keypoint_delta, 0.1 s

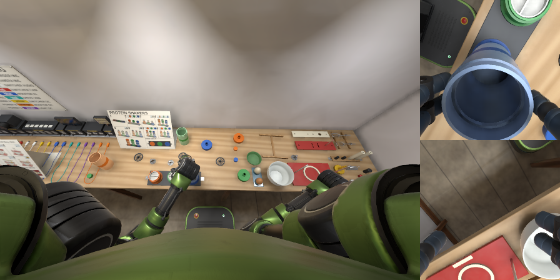R 519 755 93, 0 100 0, -88 0 48, 88, tips 0 -53 145, 12 52 147, -12 52 147. L -118 793 256, 0 100 -1, -38 1 93, 70, tips 0 43 145, 12 -44 147, -12 -44 147. Base. Camera 968, 0 86 51, 100 0 0

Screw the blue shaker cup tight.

R500500500504500498496500502t500500500i500501500m500500500 L499499500528500494474501510t500483498i500514499m500515499 B500500500
